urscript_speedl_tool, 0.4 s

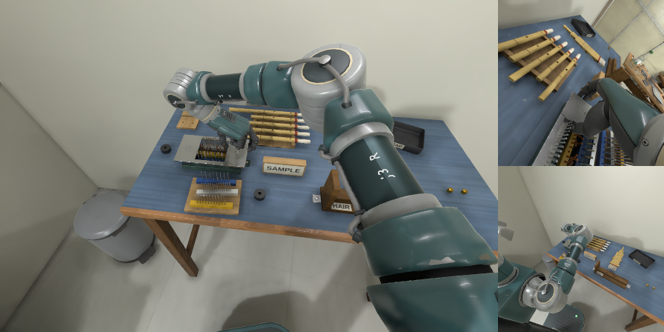R -32 460 458, 5 100 1, 100 -4 -5, 53, tips 15 12 124, 24 81 125, 6 80 125, -10 42 56, -22 41 51. Base. Head -8 50. Camera 513, 0 77 64, 100 0 0

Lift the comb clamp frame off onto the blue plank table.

speedl(in_tool([-0.002, 0.000, -0.013, 0.00, 0.00, 0.00]), a=5)
rq_move(154)
set_thumb([0.000, 0.000, 0.000])
set_index([0.000, 0.000, 0.000])
set_middle([0.000, 0.000, 0.000])
set_ring([0.000, 0.000, 0.000])
set_little([0.000, 0.000, 0.000])
set_base([0.000, 0.000, 0.000])
set_head([0.00, 0.00])
